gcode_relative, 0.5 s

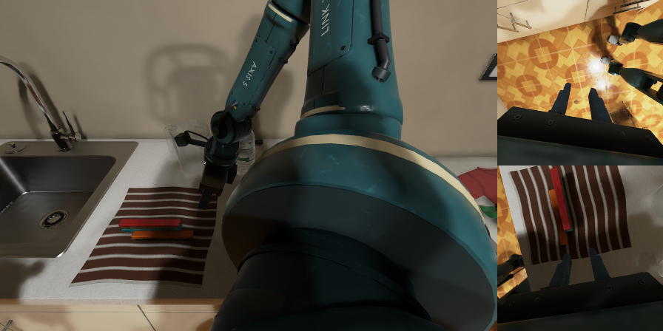R 330 -396 1012, 33 14 -94, 42 -91 1, 34. L 401 104 1051, 0 0 -100, -100 -1 0, 34. Base. Head -65 38. Camera 66 -79 1421, 33 -72 -61, -91 -42 0

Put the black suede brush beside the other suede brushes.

T1 G91 G1 X-82.2 Y-76.5 Z7.0 A-0.2 B-0.1 C0.0 S34.0
